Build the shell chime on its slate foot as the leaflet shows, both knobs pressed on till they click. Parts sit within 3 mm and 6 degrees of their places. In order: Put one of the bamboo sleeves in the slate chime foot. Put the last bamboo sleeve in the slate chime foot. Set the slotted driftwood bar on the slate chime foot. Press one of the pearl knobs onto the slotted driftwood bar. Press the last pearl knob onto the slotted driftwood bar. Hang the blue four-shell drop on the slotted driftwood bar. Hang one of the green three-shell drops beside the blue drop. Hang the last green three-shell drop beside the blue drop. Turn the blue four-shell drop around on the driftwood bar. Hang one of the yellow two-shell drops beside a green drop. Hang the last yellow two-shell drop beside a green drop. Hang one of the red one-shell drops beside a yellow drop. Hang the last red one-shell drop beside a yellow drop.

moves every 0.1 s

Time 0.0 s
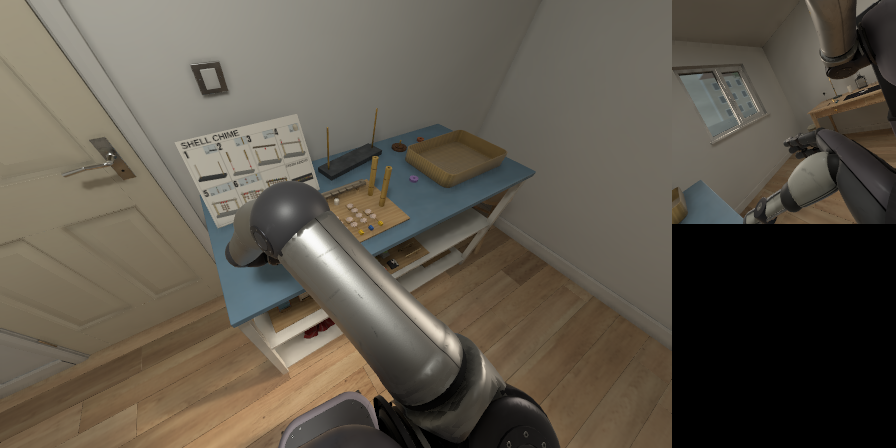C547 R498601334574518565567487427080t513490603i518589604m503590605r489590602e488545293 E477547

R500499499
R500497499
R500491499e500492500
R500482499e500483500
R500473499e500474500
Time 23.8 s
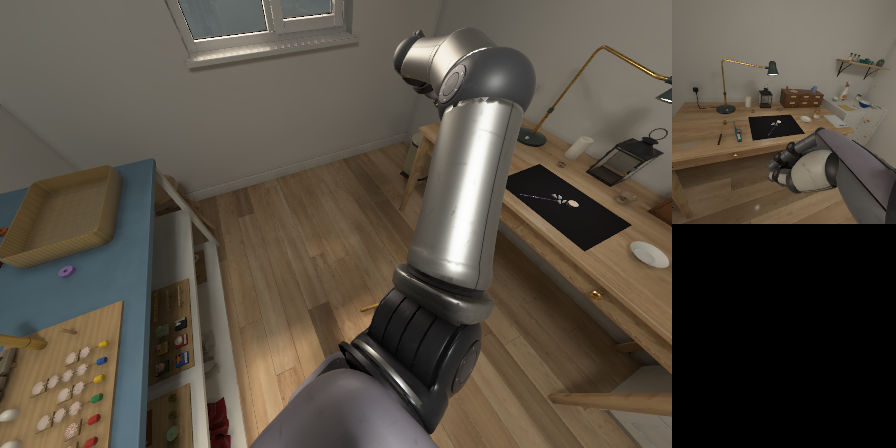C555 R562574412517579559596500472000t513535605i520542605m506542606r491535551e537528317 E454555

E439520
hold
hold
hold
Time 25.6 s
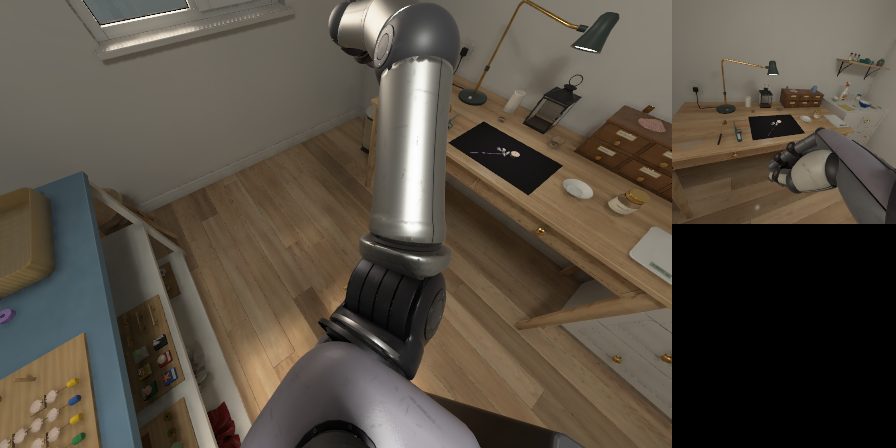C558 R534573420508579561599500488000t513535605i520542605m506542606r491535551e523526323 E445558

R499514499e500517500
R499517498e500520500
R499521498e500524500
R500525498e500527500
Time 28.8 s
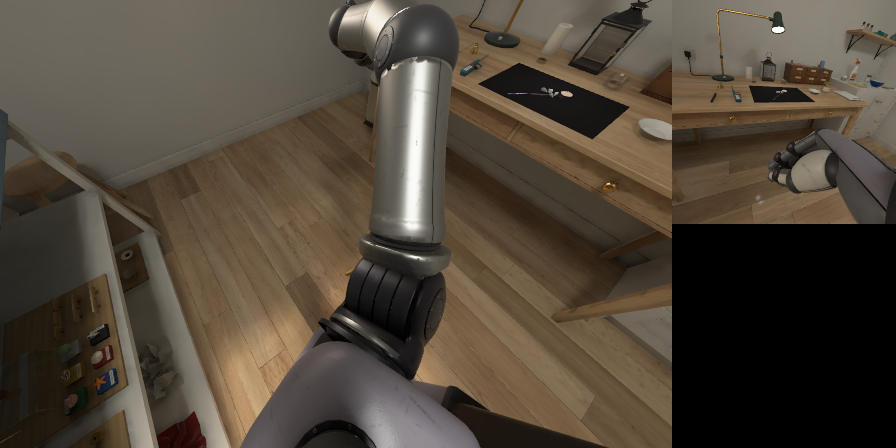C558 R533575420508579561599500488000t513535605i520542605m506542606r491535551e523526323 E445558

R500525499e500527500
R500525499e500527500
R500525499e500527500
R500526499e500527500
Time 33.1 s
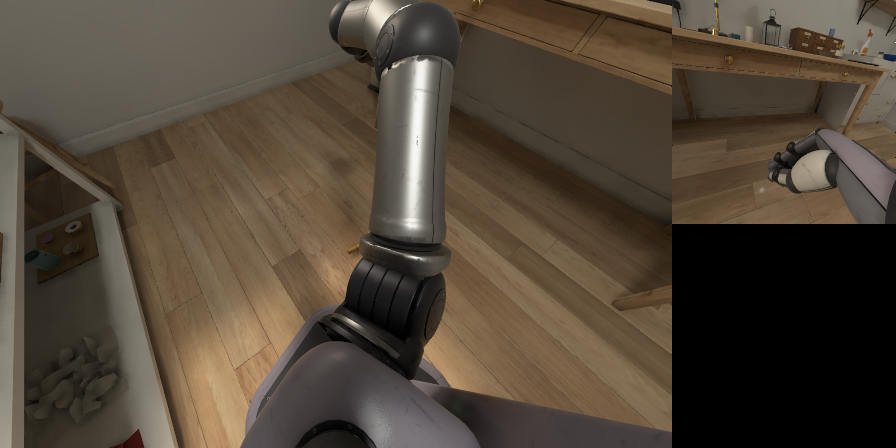C558 R534573420508579561599500488000t513535605i520542605m506542606r491535551e523527323 E445558

hold
hold
hold
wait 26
R493514505498494496500
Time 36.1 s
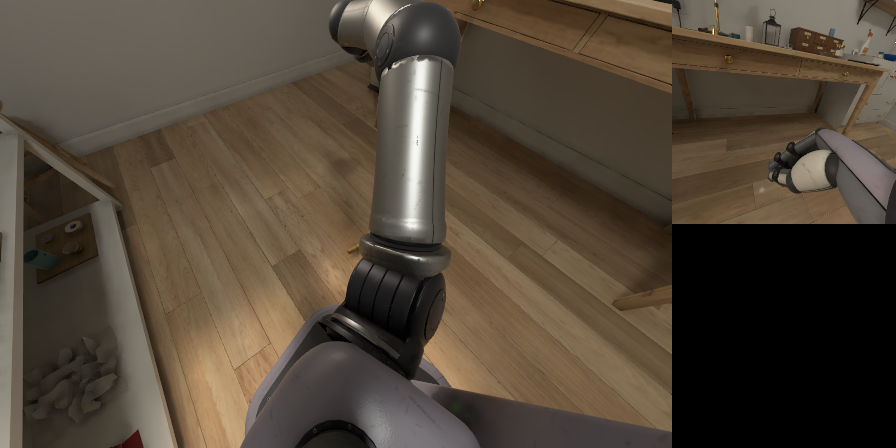C558 R534573420508579561599500488000t513535605i520542605m506542606r491535551e523527323 E445558

R488530509495487492500t500499500i500502501m500502500
R485545509493482489500t500488501i501512502m501514501r500499502
R486549504492481489500t500479500i501520501m500521501r500499504
R489551497492481489500t500479499i501520499m499520499
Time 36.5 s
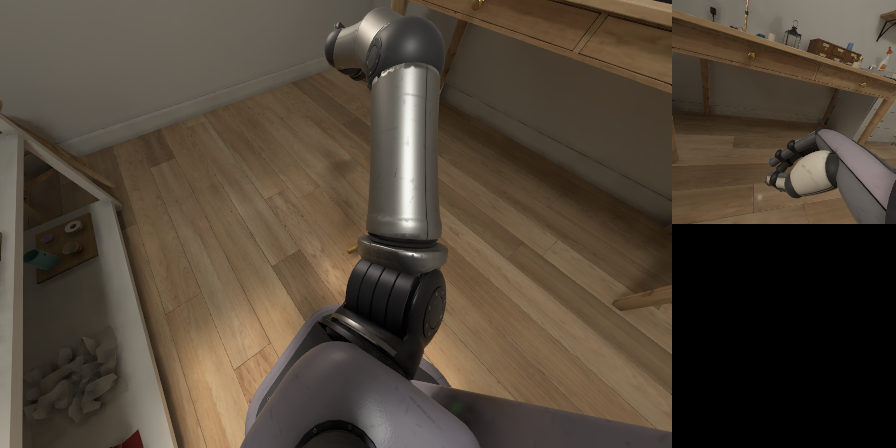C558 R529585423506582557599489505014t513526605i521551607m506553606r491534553e521530326 E445558

R492551492492481489500t500486499i499514499m499513499
R494551488492480489500i499508499
R496551486492480488500
R497550483492480488500e487506503
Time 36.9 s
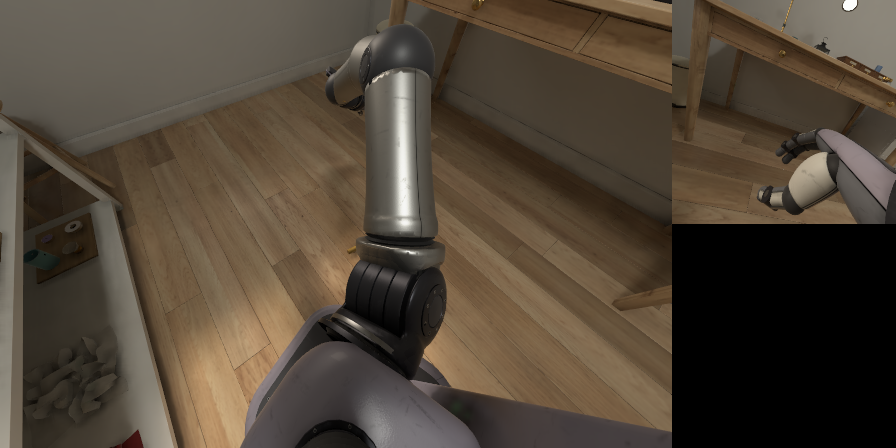C558 R527602420505586550593478528041t513512604i520566606m505566605r491534555e519532327 E445558

R498550481492481488500
R498549479492481489500
R498549478492481489500
R499548477492480489500
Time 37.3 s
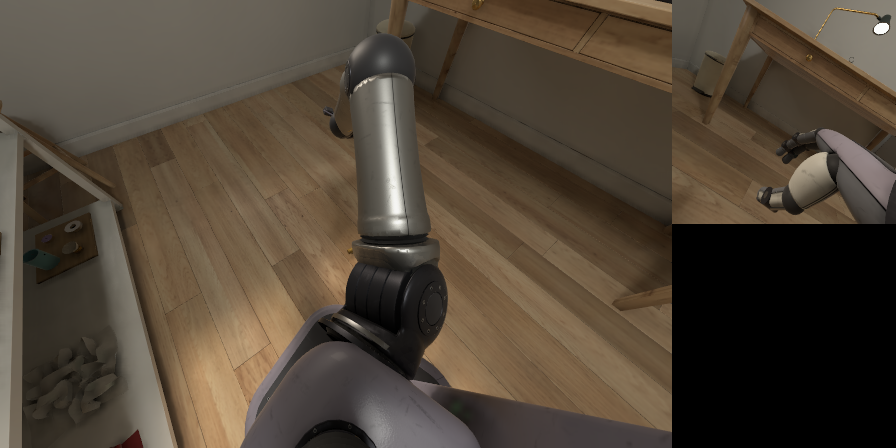C558 R526619413507590543581470550042t513512604i520566605m506566605r491534555e514535329 E445558

R499548476492480489500
R499548475492481489500
R499548475492481488500
R499547474492481488500
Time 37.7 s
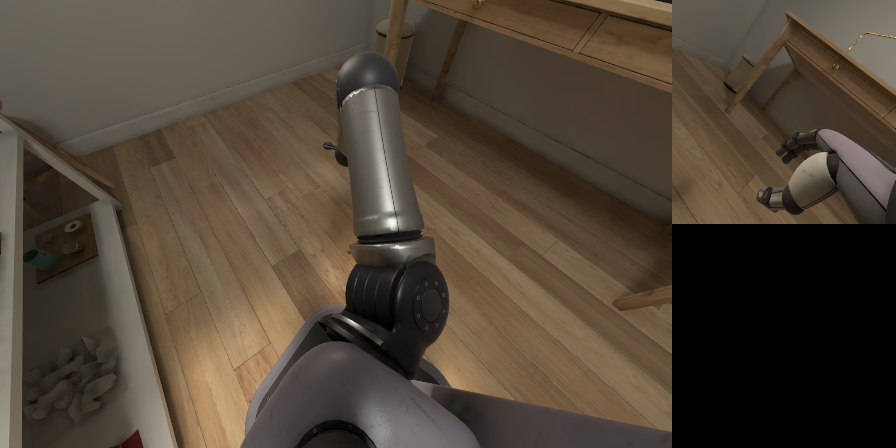C558 R526636405510592537563465569042t513512604i520566605m506566605r491534555e511541331 E445558

R499546474492480488500
R499546473492480489500
R498546473492480489500
R498546473492481489500
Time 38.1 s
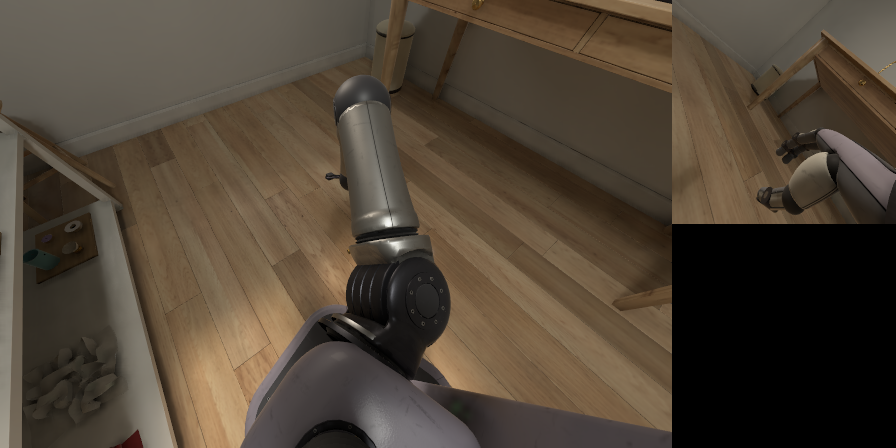C558 R526651396515594531541465585042t513512604i520566605m506566605r491534555e510550334 E445558

R498546472492481489500
R497546471492481489500
R497545471492480488500
R497545471492480488500
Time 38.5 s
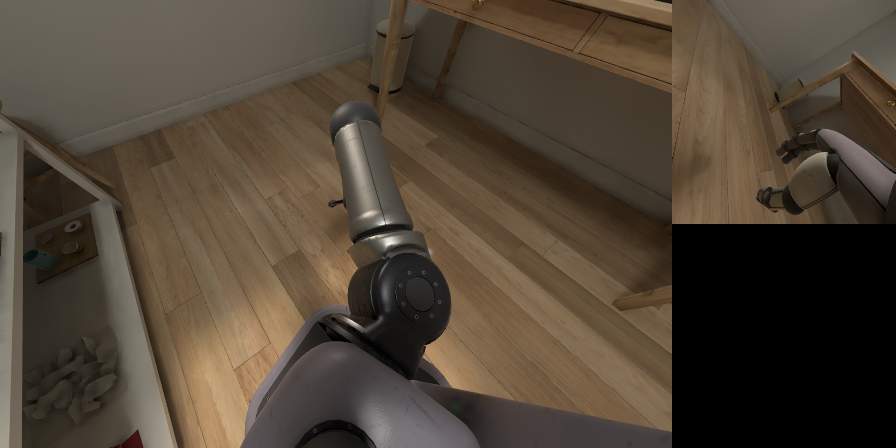C558 R525667387522594526516470594042t513512604i520566605m506566605r491534555e508561336 E445558

R496545471492480488500
R496545471492481489500
R495545470492481489500
R494544469492481489500
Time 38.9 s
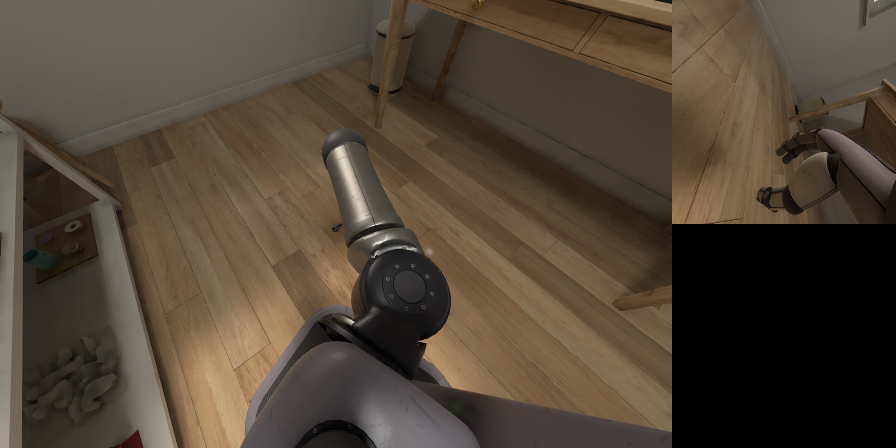C558 R524682377529593523491478597042t513512604i520566605m506566605r491534555e504574336 E445558

R493544469492480488500
R493544469492480488500
R492544470492481489500
R492542471492482489500
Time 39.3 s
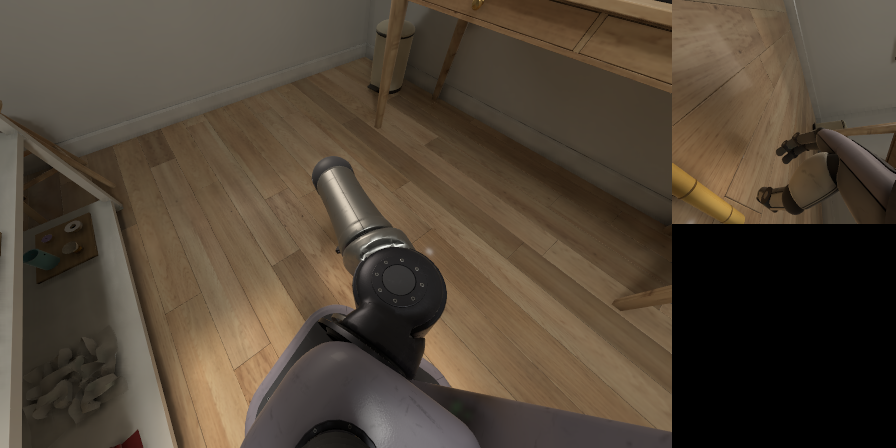C558 R522697367536590522467490594042t513512604i520566605m506566605r491534555e498587332 E445558

R491539473493483490500
R494527480495488493500
hold
hold
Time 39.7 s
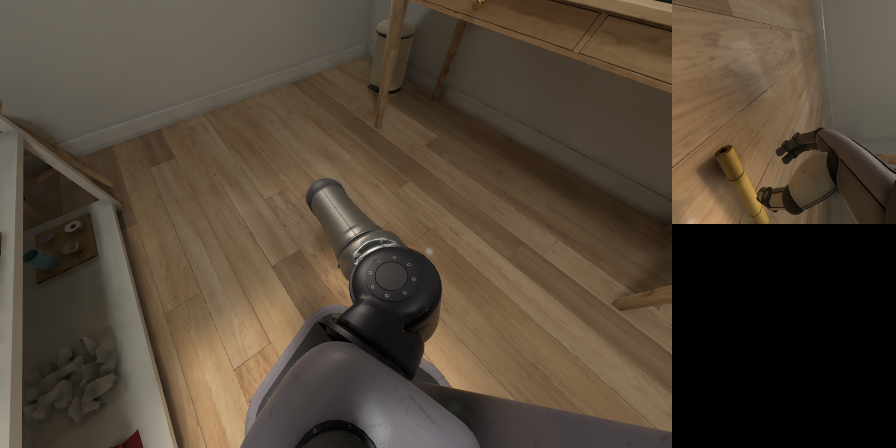C558 R520708360541588522453500588042t513512604i520566605m506566605r491534555e495597328 E445558

hold
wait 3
R500499501
R500499502
hold
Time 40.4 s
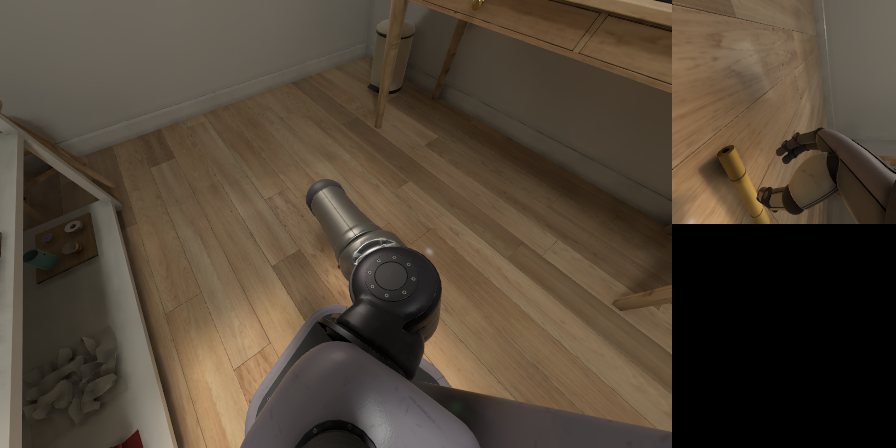C558 R520708360541588522452500588042t513512604i520566605m506566605r491534555e495597328 E445558

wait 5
R500499500
R500501500t500502500i500499500m500499500
R502510499500499500500t500506499i499497499m500497499r500500499
R504520497t500501500i500499500m500499500r501500500
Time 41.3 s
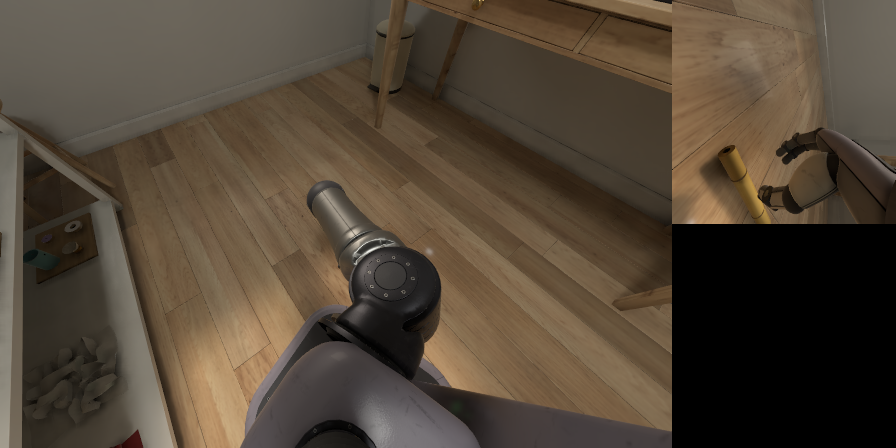C558 R520709360541588522452500588037t513515604i520565605m505565605r491534555e495598328 E445558

R506526497i500499500r500500501
R506527498500499500500t500499500r500500501
R506523500
R506519501
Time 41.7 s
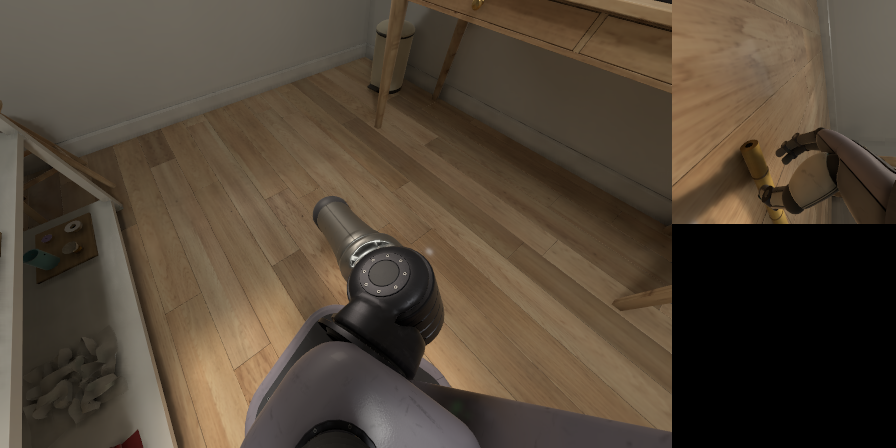C558 R522718360541588523451500587038t513514604i520565605m506565605r492534556e498606324 E445558

R506516503
R506515503
R504510503
R502505501
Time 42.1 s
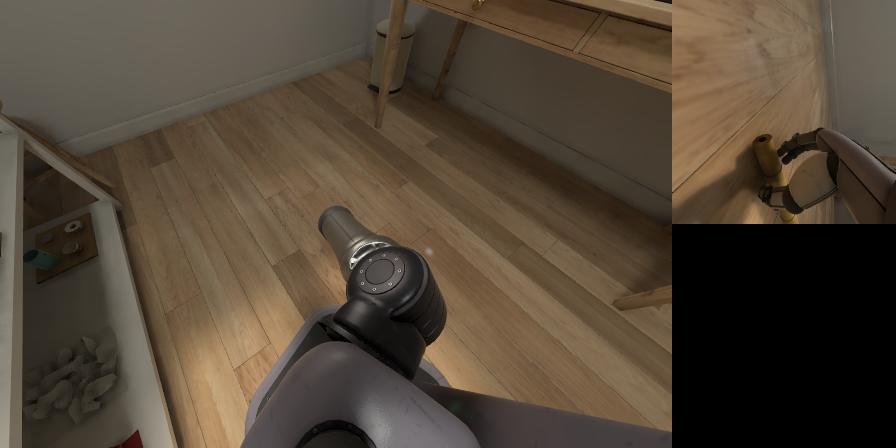C558 R524723361541588523451500587037t513514604i520564605m506565605r492534556e501612321 E445558

hold
Rt500504500i500496500m500495500
Ri500495500
Rt500504500m500495500
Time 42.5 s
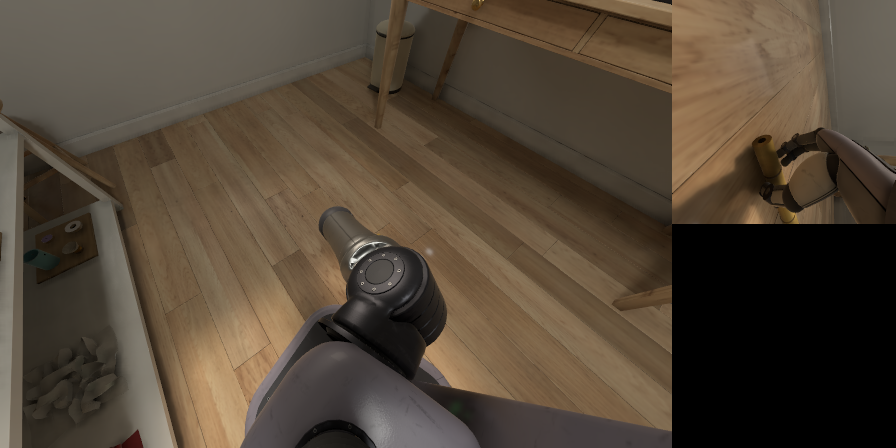C558 R524723361540588523451499587032t513517604i520563605m505561605r492534556e501612321 E445558

Rt500503500i500495500m500495500
Rt500503501i500495500m500495500
Rt500503501i500494500m500495500
Rt500504500i500494500m500494500
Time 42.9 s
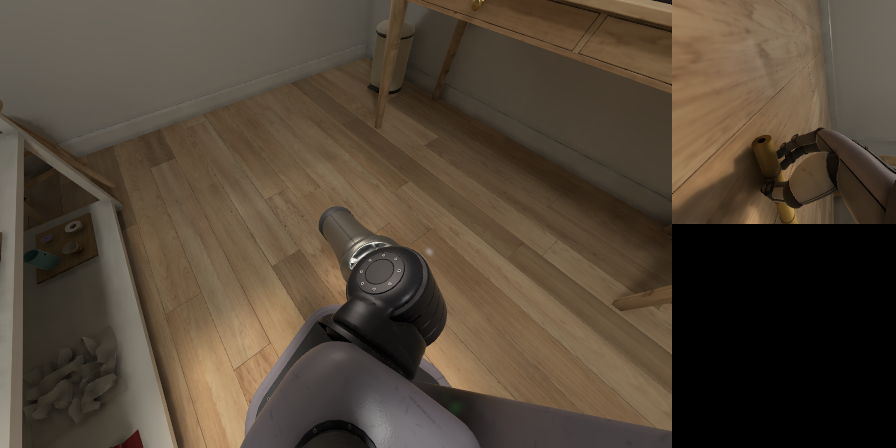C558 R524723361540588523451499587025t513520605i520562606m505555605r492534556e501612321 E445558

Rt500506500i500493500m500495500
Rt500506500i500492500m500494500
Rt499500500i500491499m500499500
Rt500499499i500489498
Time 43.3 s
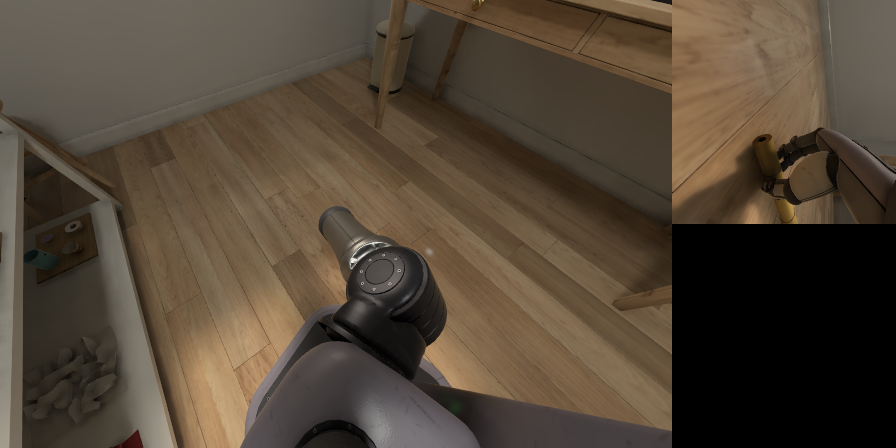C558 R524723361540588524451499587020t513522605i520558607m506553606r492534556e501612321 E445558

Ri500489499
hold
Ri500493499
Ri500491499
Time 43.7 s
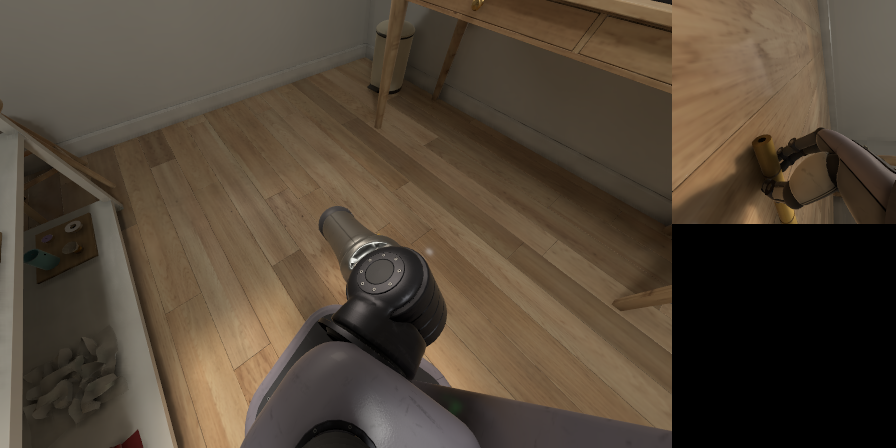C558 R524722361540588524451499587019t513521604i520552607m506553606r492534556e501612321 E445558

Ri500490499
Rt500503500i499495498m500497499
Rt500508499i498494497m500496498r500500498
Rt501509498m500496498
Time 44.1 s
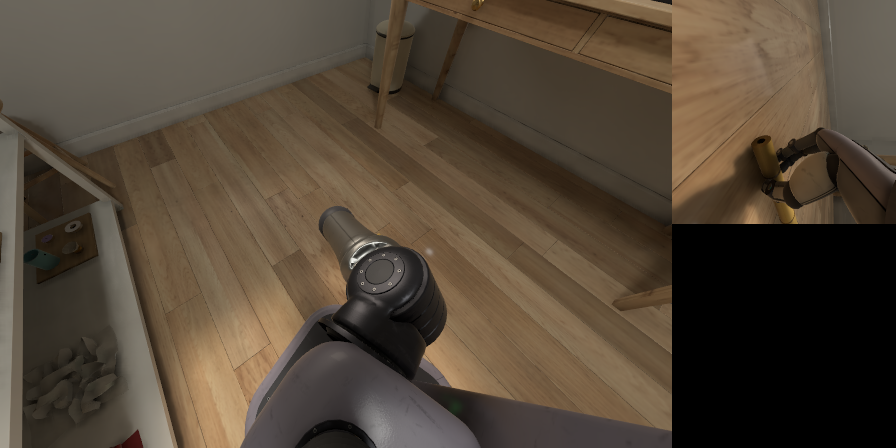C558 R524723361540588523451499587016t512521605i520550606m506551605r492534555e501612321 E445558

Rt501510498i499493498m500496499r500500497
Rt501509498
Rr500500498
Rr500500498
hold
Rr500500498
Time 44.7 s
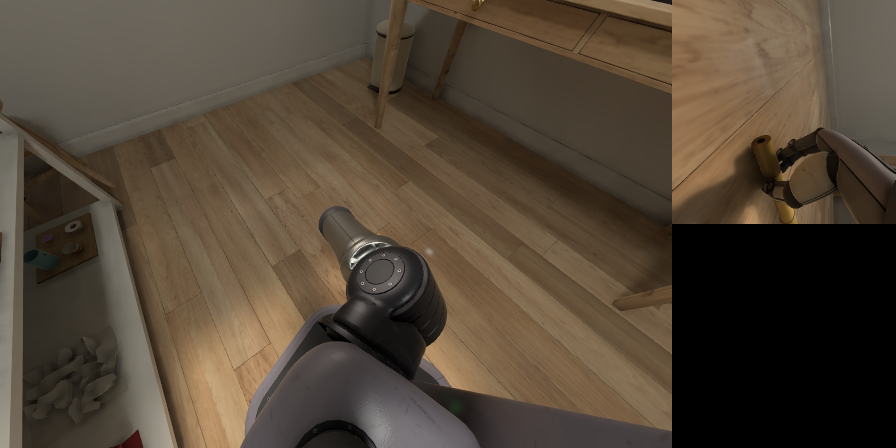C558 R524722361540588523451499587016t513522604i520550607m506551605r492534551e501612321 E445558

hold
Rr500501498
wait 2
Rt501504499i499497499m500498499
Rt500501500i499500500m500499500r500499501
Rt500499500i500502500m500502500
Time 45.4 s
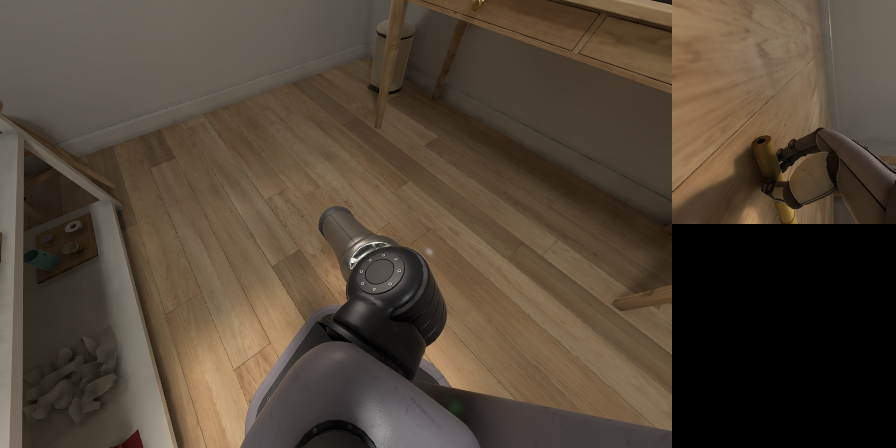C558 R524723361540588523451499587017t512521605i520550607m506551606r492534550e501612321 E445558

Rt500497500i500503500m500503500
Rt500496500i500504500m500504500
Rt500494500i500511500m500508500r500500501
Rt500497500i500512499r500500503
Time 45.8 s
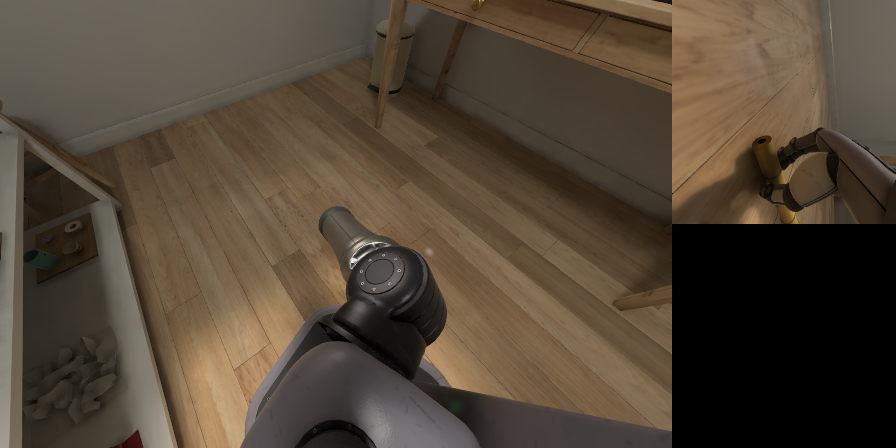C558 R524723361540589523451500587027t512516605i519553605m506557606r492534551e501612321 E445558

Rt500501500i501513499r500500504
Rt500504500i501511499r500500504
Rm499500500
R500500500t500502500
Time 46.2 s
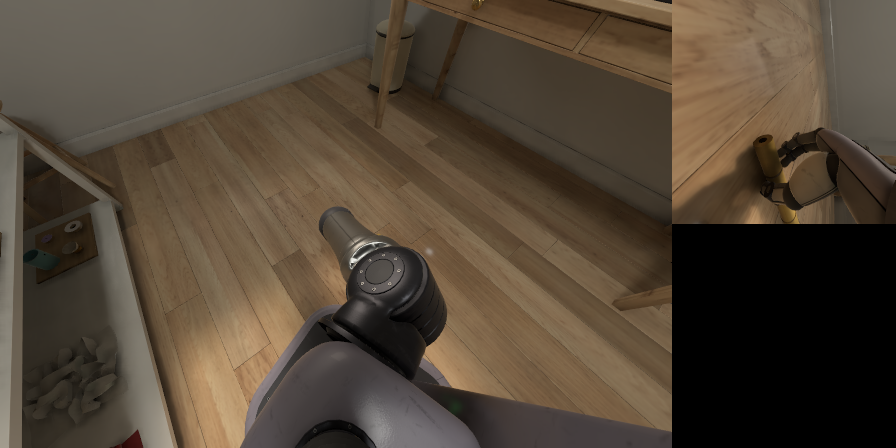C558 R524723361541588523451500587030t512519605i520564604m505560605r492534555e501612320 E445558

R501501500i501502501r500500501
R501502499i501500501
Ri501499501
R501502499i500499501
Ri500498501
Rt500505500m500495500
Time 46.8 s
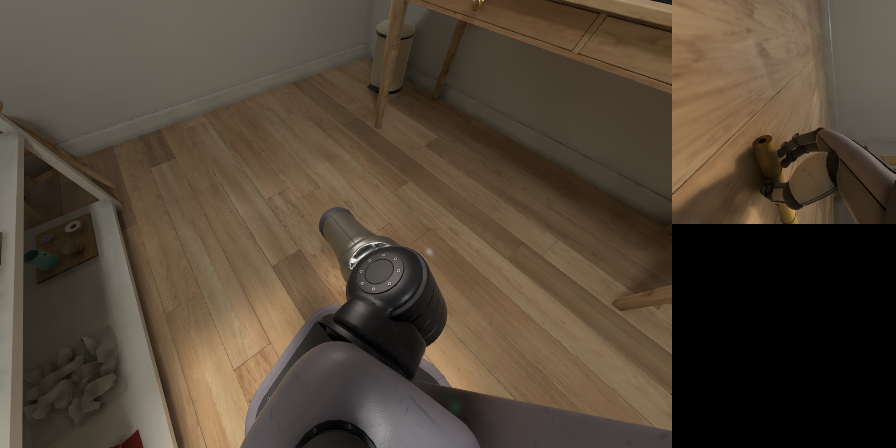C558 R524723361540588524451499587029t512519605i520563605m505560605r492534556e501613320 E445558

Ri500496501
Rt500505500i500495500m500494500
Rt500505500i501495500m500494500
Ri501494500m500494500
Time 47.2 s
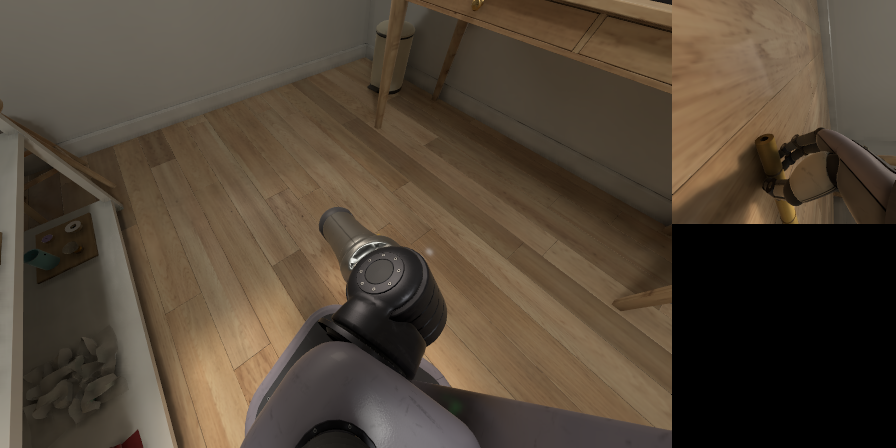C558 R524723361540589524451499587021t513523605i519561606m505554606r492534556e501613320 E445558

Rt500499500m500500499
Ri500493499
Rt500500499i500491499
hold
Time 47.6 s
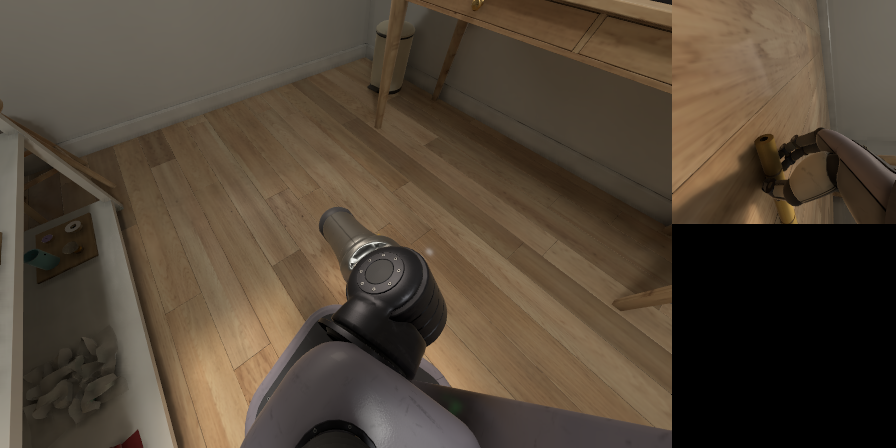C558 R524723361540589524451498587022t513522605i520560606m505554605r492534556e501613320 E445558

hold
Ri500491499
Ri500490499
hold
Ri500489498
Ri500488498
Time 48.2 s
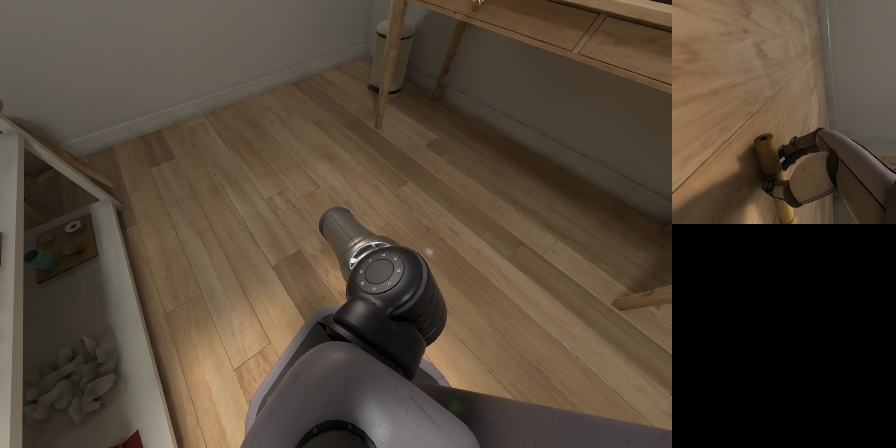C558 R523723362540588524451498587021t513523604i520558607m505554605r492534556e501613321 E445558

hold
Ri500488498
Ri500487498
Ri499486498
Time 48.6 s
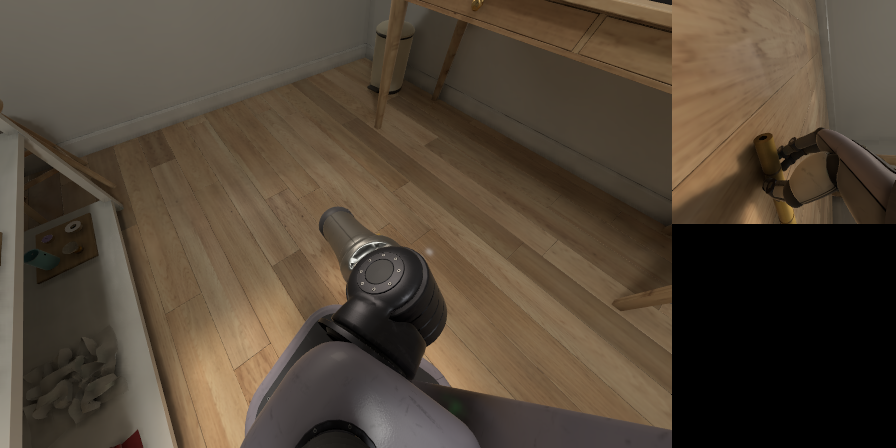C558 R524722362540588525451498587020t513523604i521556608m505554605r492534556e501612321 E445558

Ri499486498
Rt500503500i498489497m500499500
Rt500508499i498487496m500496499r500500498
hold
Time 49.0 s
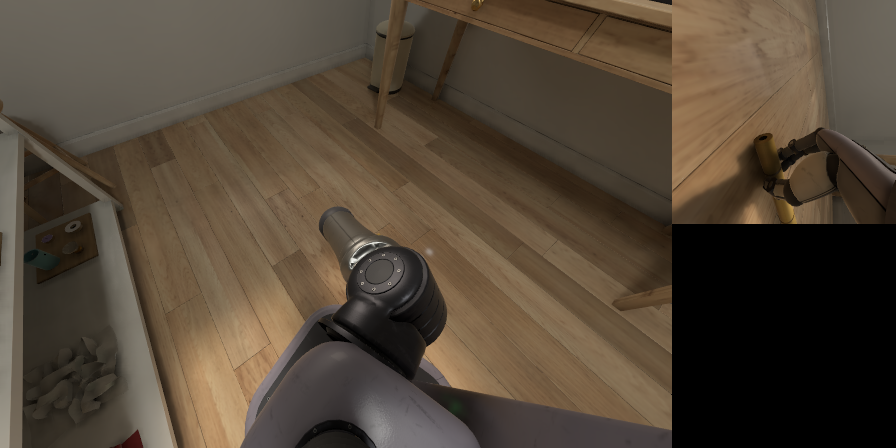C558 R524722362540588524451498587016t512524605i520554608m505553605r492534555e501612321 E445558

Rm500496499r500500497
Rt501507498i499488496
Rr500500498
Rr500500498
hold
Ri498488497r500500498
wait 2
Rr500501499
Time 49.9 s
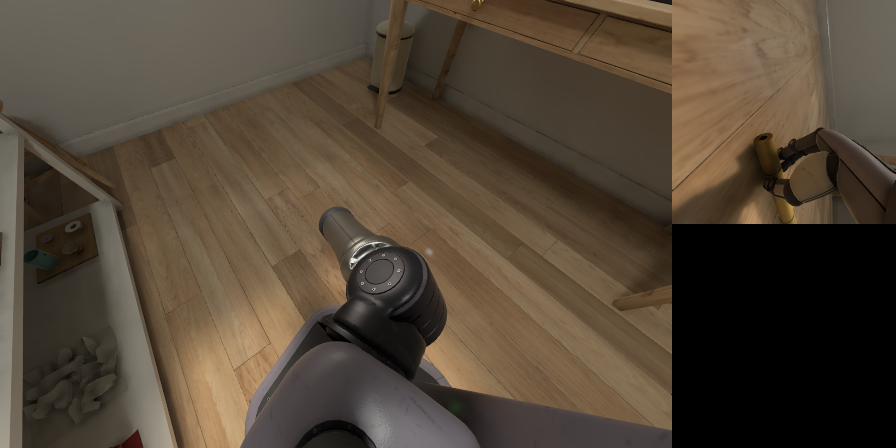C558 R524722362540588524451498587016t513525604i521553608m505553605r492534549e501612321 E445558

hold
hold
R503496496
R503488496r500501499
R502480498
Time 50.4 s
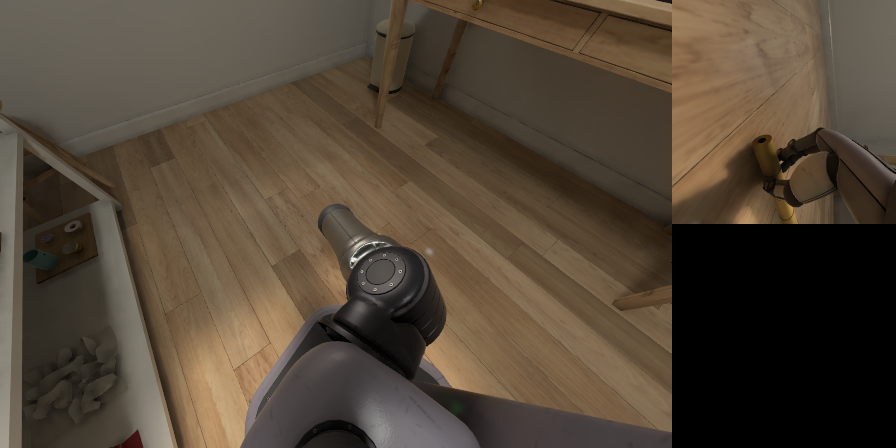C558 R524721360540588523451500587015t512523604i521551607m505552605r492535549e501611321 E445558

R500475500t501506499i499493498m500499500e496475515
R500474500r500500501
R500475500
R500482500t502508499r500499501
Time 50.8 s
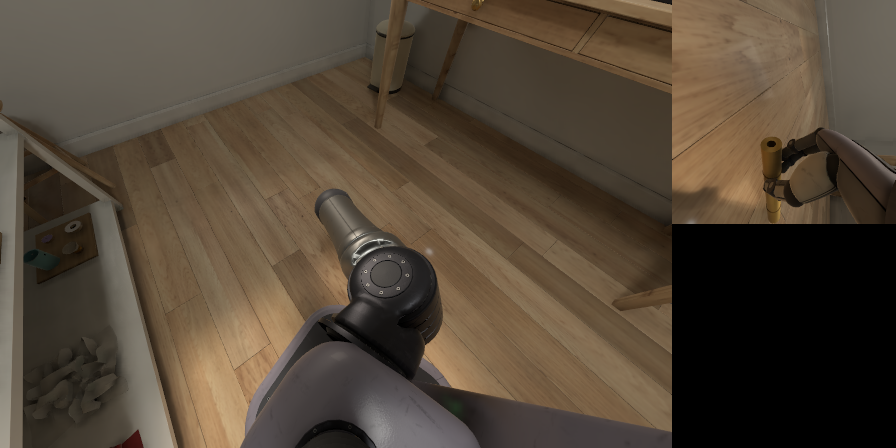C558 R524713360541588523451500587015t511523605i521550607m505551605r492536549e499603326 E445558

Rt502507499r500499501
hold
Rt503507498r500500501
Ri498493498
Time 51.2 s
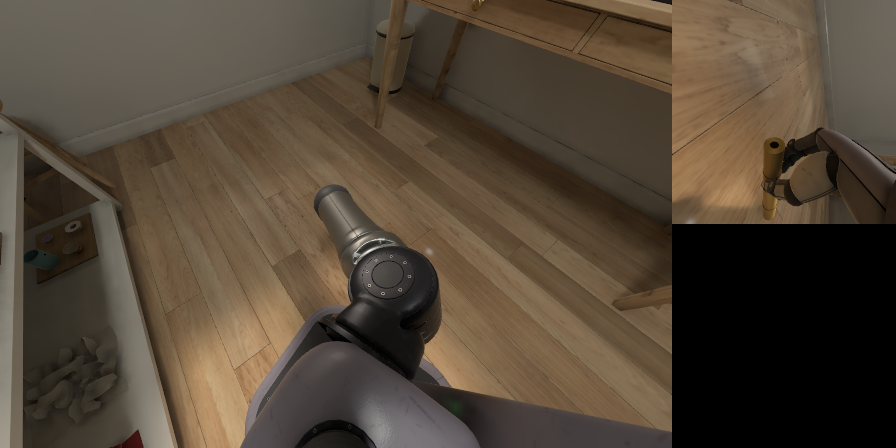C558 R524711360541588523451500587015t512523605i521551607m505551605r492535550e499601327 E445558

hold
hold
hold
R499500499
hold
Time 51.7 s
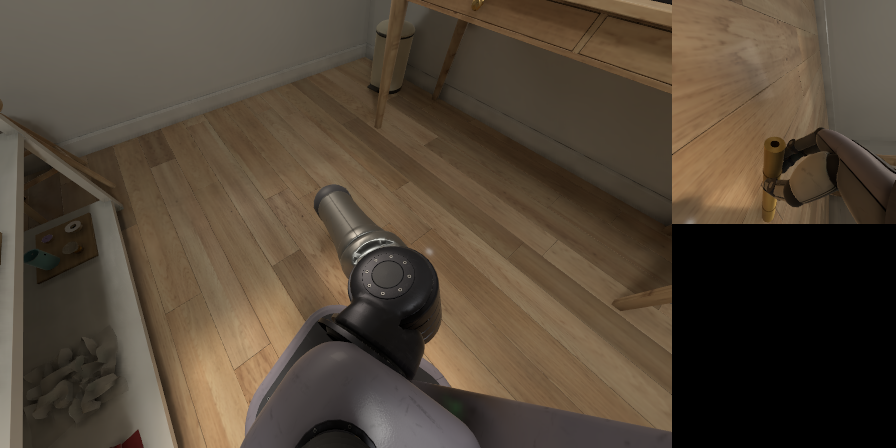C558 R524711360541588523451500587015t512523605i521551607m505551605r492535550e499601327 E445558

hold
hold
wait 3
R496495507498505503500
R491490514497511507500
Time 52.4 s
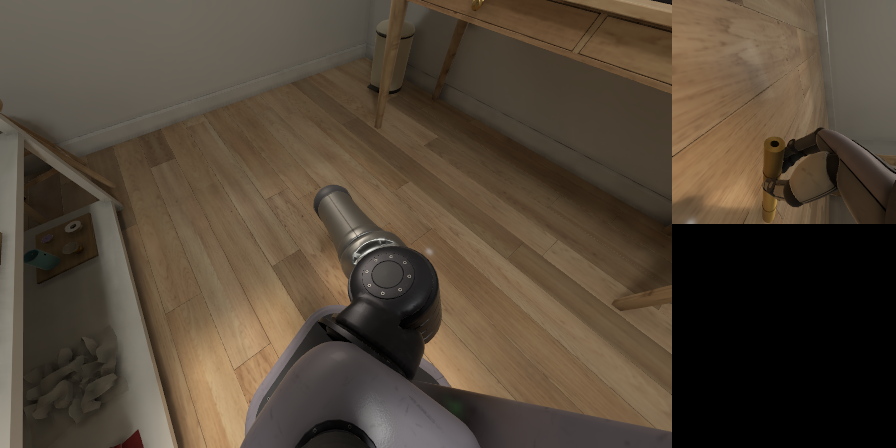C558 R524711361540589522452500588015t512523605i521551607m505551605r492535550e499600327 E445558

R488487520495515510500
R487486521495516512500
R489487521495517512500
R490487521496517513500
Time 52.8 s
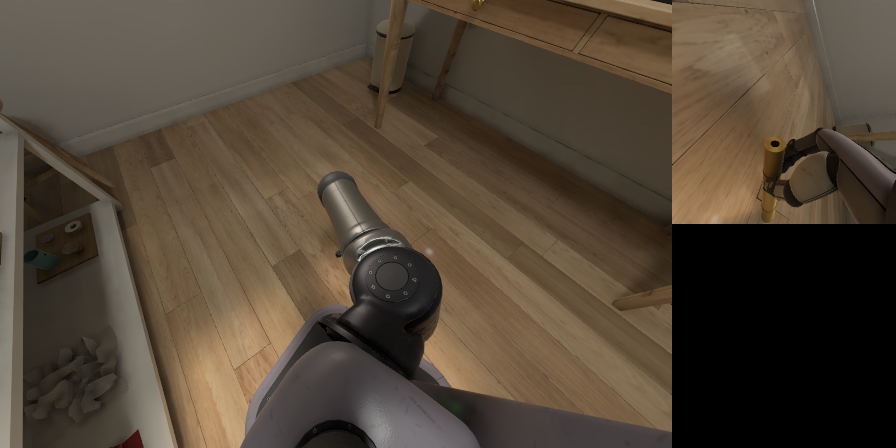C558 R520708367532594510468500595015t512523604i521551607m505551605r492535550e502593331 E445558

R491487521497517513500
R493487520497517513500
R494488519498517513500
R496489518498517513500
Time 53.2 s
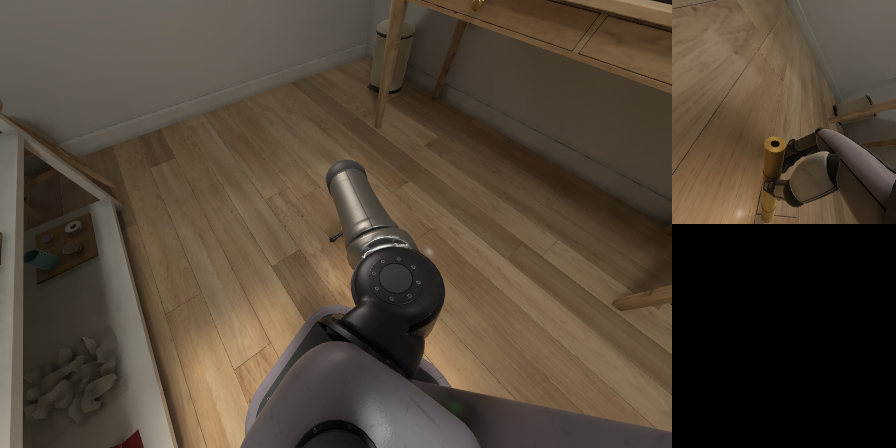C558 R517704373519598502488500599015t512523604i521551607m505551605r492535550e507588334 E445558

R497489516499517513500
R498489516500517513500
R499490514501517513500
R500491514501516513500
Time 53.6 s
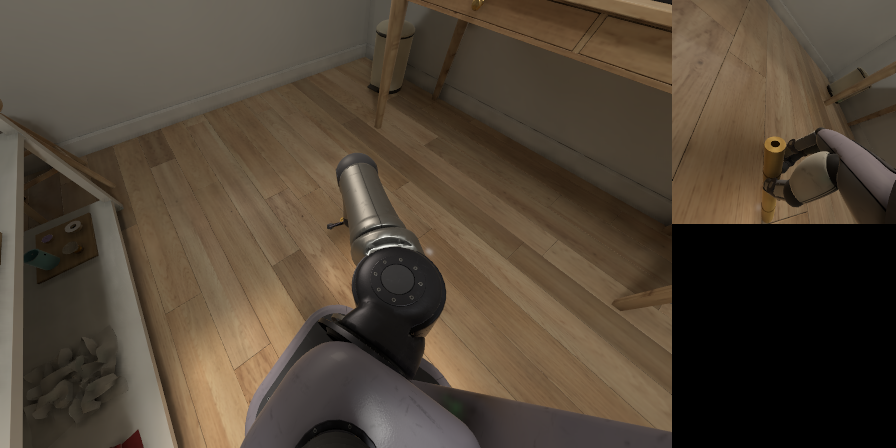C558 R516701379504600499507501600015t512523604i521551607m505551605r492535550e512585336 E445558

R501491512502516513500
R502491511502517513500
R502492509503517513500
R502493508503517512500
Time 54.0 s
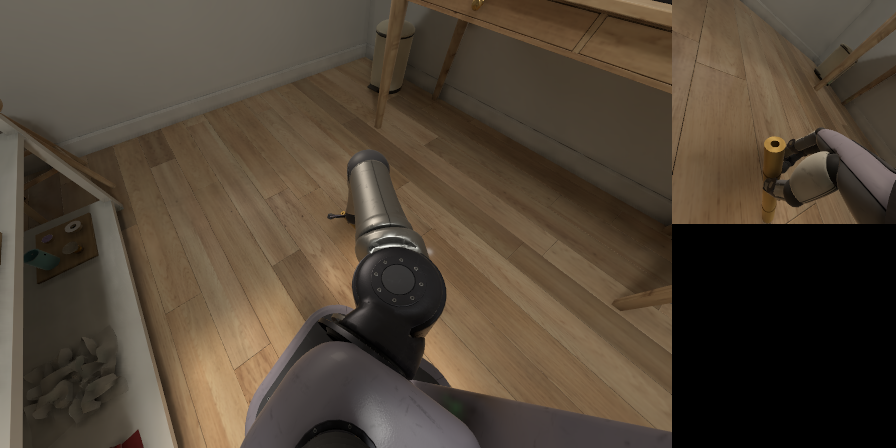C558 R515698383489599502526501597015t512523604i521551607m505551605r492535550e518584336 E445558

R503494506504517512500
R503494504505517512500
R503494502506517512500
R502495502506517512500
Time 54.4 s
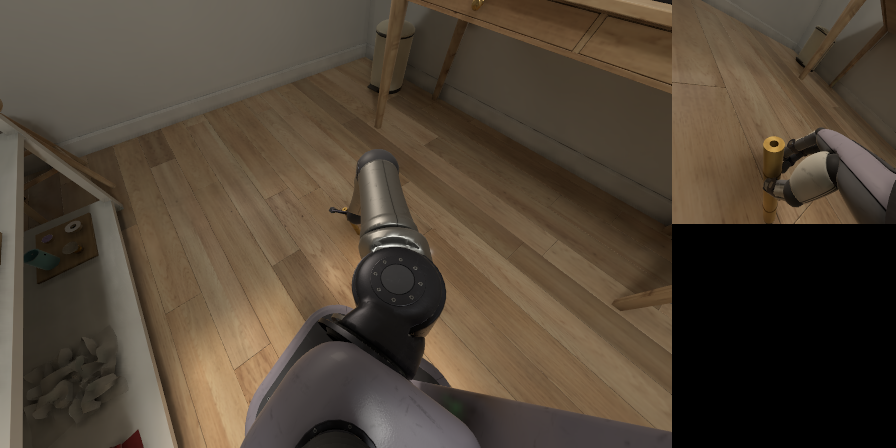C558 R516696384476597511544501590015t512523604i521551607m505551605r492535550e523584336 E445558

R502495501506517511500
R502496499507517511500
R501497497507516511500
R501498495508516510500
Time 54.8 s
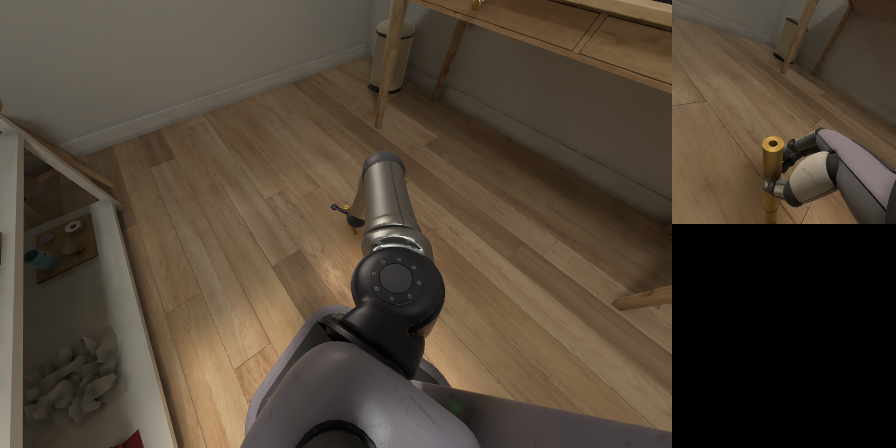C558 R516695385467592523561502579015t512523604i521551607m505551605r492535550e526585336 E445558

R500498494509517510500
R499499492509517509500
R498499492510517509500
R496500491510517509500
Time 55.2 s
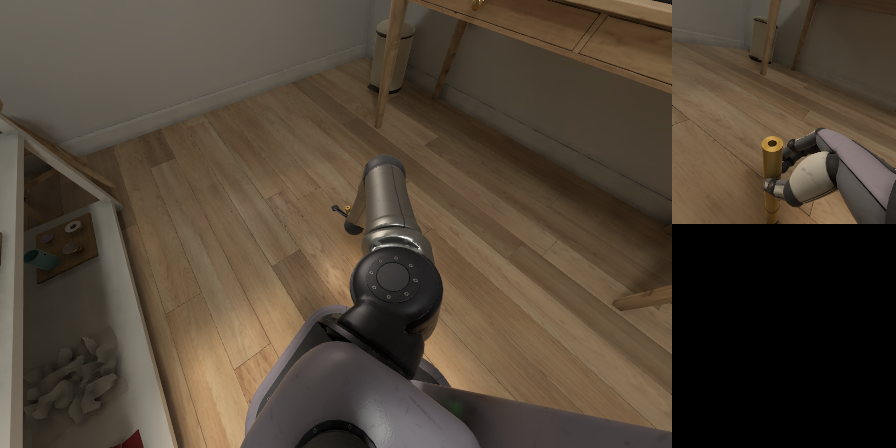C558 R516695383464585539575502566015t512523604i521551607m505551605r492535550e526587335 E445558

R496501489510517508500
R495501489510516507500
R496500492507511505500
hold
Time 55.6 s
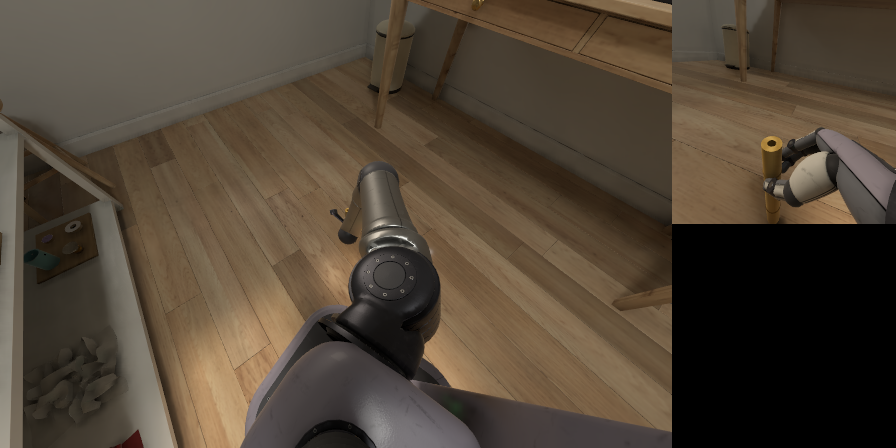C558 R515695381465576554585502552015t512523604i521551607m505551605r492535550e523591334 E445558

hold
hold
hold
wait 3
R502500498502500501500
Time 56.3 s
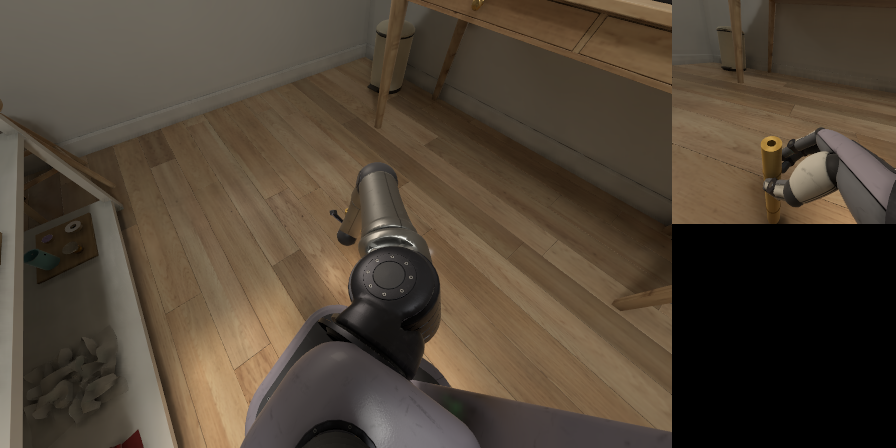C558 R514695380465575556586502551015t512523604i521551607m505551605r492535550e523591334 E445558

R503500496503500503500
R504501495504500504500
R504501495504500504500
R503501497504500503500
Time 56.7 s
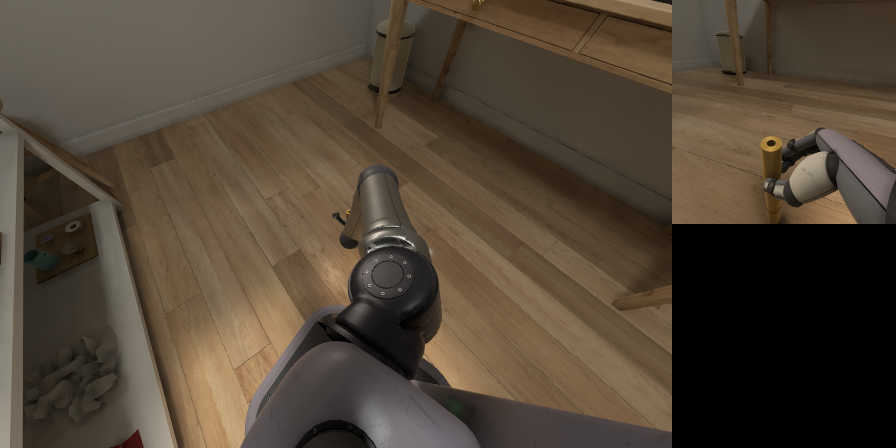C558 R516695379462572559586503551015t512523604i521551607m505551605r492535550e523592334 E445558

R502502498
hold
Rt502504499i499495499
Rt500501500i500498500
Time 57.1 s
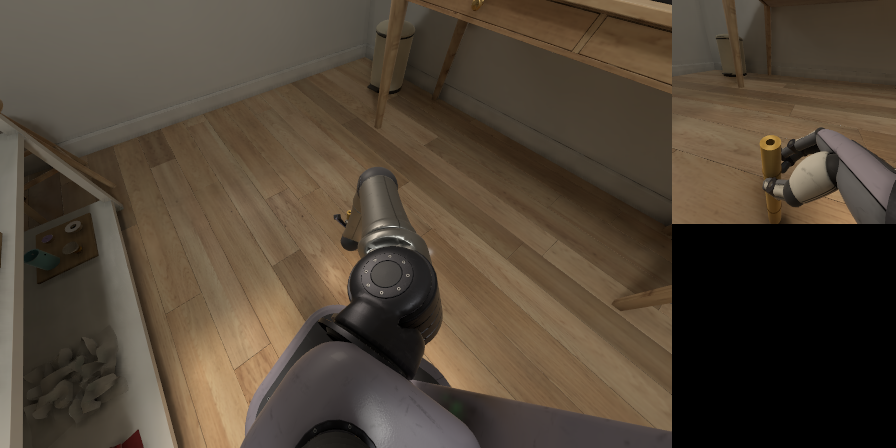C558 R516696379462570560586504551015t513523604i521551607m505551605r492535550e523593333 E445558

Rt499499500i500501500m500501500
R500500500t499498500i499502500m500503500
Rt500497500i499503499m500504500
Rt500496500i500505500m500505500
